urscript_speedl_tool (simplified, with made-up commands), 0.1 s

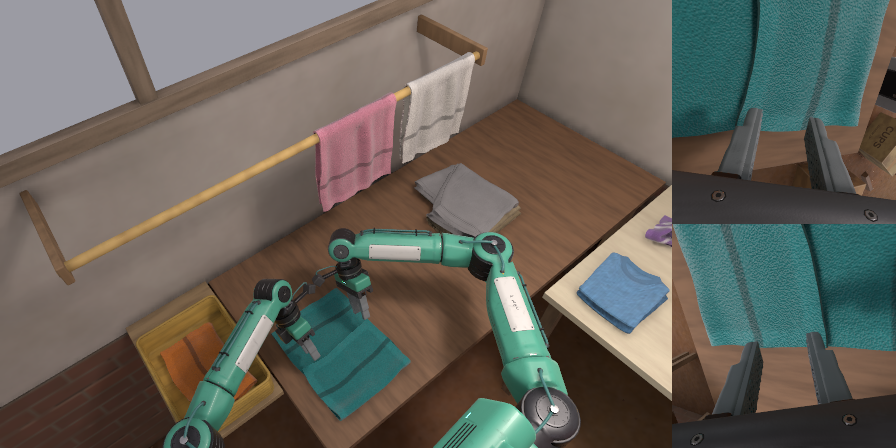R 21 1169 678, 21 87 -44, -54 48 69, 35. L -113 1171 563, 39 87 -31, 54 -49 -68, 34. Base. Camera 1258, -3 76 65, 100 4 0

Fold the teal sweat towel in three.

right: speedl(in_tool([0.009, 0.024, -0.095, -0.50, -0.02, -0.04]), a=5)
right: rq_move(170)
left: speedl(in_tool([0.001, -0.023, -0.092, 0.51, -0.07, 0.05]), a=5)
left: rq_move(171)
set_base([0.000, 0.000, 0.00])
